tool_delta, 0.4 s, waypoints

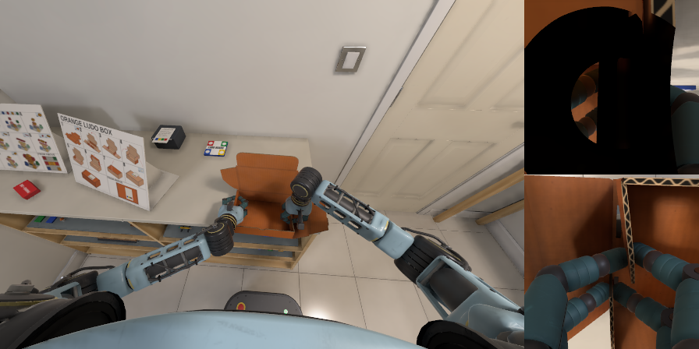R 119 609 279, -1 100 0, -100 -1 7, 0, tips 18 7 122, 19 20 130, -19 7 126, -19 -7 126. L -97 604 337, 9 57 82, -99 0 11, 4, tips 18 12 130, 19 -8 130, -19 -9 129, -19 12 131. Base. Head 4 52. Camera 1448, 0 78 62, 100 0 0

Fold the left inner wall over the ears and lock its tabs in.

R500500503501500500500t500512491i500479492m500489493r500511494 L513500505500495500496t500495499i500509496m500505498r500491497 B500500500
